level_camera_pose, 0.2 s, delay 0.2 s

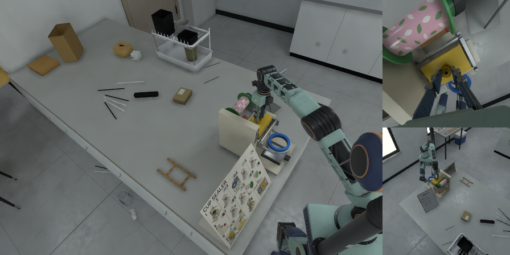R 254 969 812, 0 100 -1, 81 0 58, 29. Base. Camera 1243, -9 78 62, 99 11 0
R564742453500600499581500558029 B500500500

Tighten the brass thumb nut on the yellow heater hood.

R564742453500600499582500557039
